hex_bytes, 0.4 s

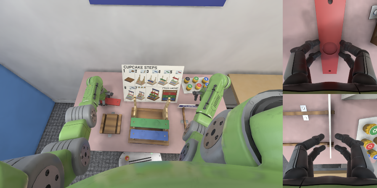R 397 771 355, 0 100 1, 3 -1 100, 26, tips 18 -21 146, 18 21 147, -18 21 147, -18 -21 147. L -287 881 421, 0 100 0, -15 0 -99, 49, tips 18 32 147, 18 -33 146, -18 -32 146, -18 33 146. Base. Camera 895, 0 88 48, 100 0 0

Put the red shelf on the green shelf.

800800800800800800CA98008008008008008008008008008008008008007F6702800800800BB77FF7C37DA80084A7C280084C7BB8007BC7C2800800800
